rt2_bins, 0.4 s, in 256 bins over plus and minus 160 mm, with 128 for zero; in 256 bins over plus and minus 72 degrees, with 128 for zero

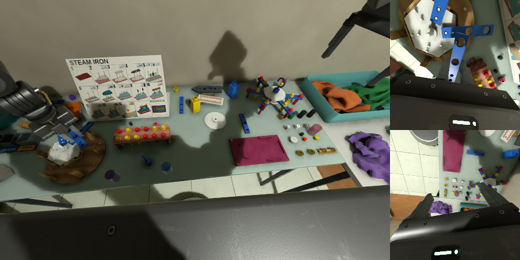R 410 -400 1242, 0 0 -100, 93 37 0, 110. L 432 448 960, 0 -1 -100, 72 -70 1, 23. Base. Camera 119 -4 1448, 54 -4 -84, -7 -100 0

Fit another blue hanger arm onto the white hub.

0 128 128 128 128 128 128 0 116 213 129 128 128 181 220 128 128 128
